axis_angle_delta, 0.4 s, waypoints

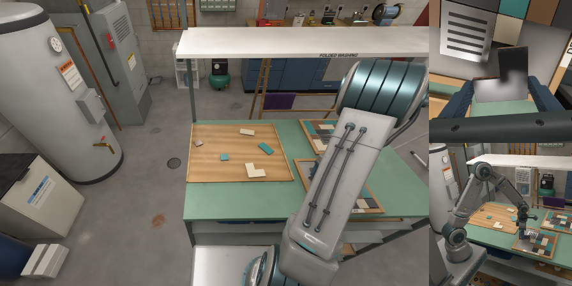R 417 -276 65, 0 0 -100, -94 -35 0, 78. Base. Camera 4 151 717, 69 1 -72, 2 -100 0

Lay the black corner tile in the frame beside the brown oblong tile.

position: -1.2 -3.5 -0.6; rotation: -0.02 0.00 -1.00 15.6; gripper: 6.8
base: 0.0 0.0 0.0
